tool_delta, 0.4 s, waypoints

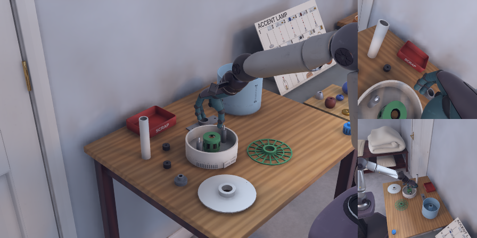R 78 757 1248, -1 100 1, -69 -1 72, 60, tips 15 9 124, 24 85 125, 6 84 125, -10 40 66, -22 39 59. Base. Camera 867, -1 52 86, 100 2 0

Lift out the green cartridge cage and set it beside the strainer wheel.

R517477513501500500501t500500500i500500500m500500500r500500500l500500500 B500500500
